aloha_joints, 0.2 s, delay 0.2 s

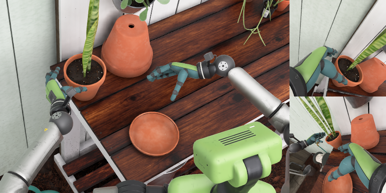R joints 71 19 -67 77 114 -54 24, 542 120 179, -61 63 -49, 75 66 -9, 96, tips 15 -12 123, 21 106 124, 4 106 125, -13 107 122, -28 104 102. L joints -22 76 13 120 10 -37 140, 554 432 157, 78 -46 -43, -54 -84 -7, 96, tips 15 12 123, 21 -106 124, 4 -106 125, -13 -107 122, -28 -104 102. Camera -432 336 1493, 57 -10 -81, 1 -99 13
[-0.391, 1.320, 0.226, 2.096, 0.182, -0.645, 2.444, 1.00, 0.015, 0.012, 0.123, 0.021, -0.106, 0.124, 0.004, -0.106, 0.125, -0.013, -0.107, 0.122, -0.028, -0.104, 0.102, 1.233, 0.333, -1.172, 1.339, 1.988, -0.941, 0.416, 1.00, 0.015, -0.012, 0.123, 0.021, 0.106, 0.124, 0.004, 0.106, 0.125, -0.013, 0.107, 0.122, -0.028, 0.104, 0.102]

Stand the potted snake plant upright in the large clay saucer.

[-0.461, 0.998, 0.291, 2.032, 0.024, -0.357, 2.440, 1.00, 0.015, 0.012, 0.123, 0.021, -0.106, 0.124, 0.004, -0.106, 0.125, -0.013, -0.107, 0.122, -0.028, -0.104, 0.102, 1.075, 0.205, -1.106, 1.160, 2.059, -0.808, 0.231, 1.00, 0.015, -0.012, 0.123, 0.021, 0.106, 0.124, 0.004, 0.106, 0.125, -0.013, 0.107, 0.122, -0.028, 0.104, 0.102]
